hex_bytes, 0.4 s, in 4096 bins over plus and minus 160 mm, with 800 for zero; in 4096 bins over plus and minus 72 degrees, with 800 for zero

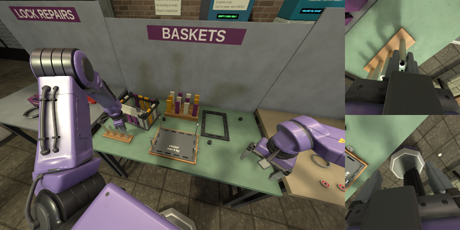R 326 452 175, 0 100 0, 68 0 -74, 94. L -314 596 458, 0 100 0, 32 0 -95, 17. Base. Camera 1505, 0 71 71, 100 0 0

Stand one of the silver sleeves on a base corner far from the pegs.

8008008008008008000008007FE68D800800800FFF800800800
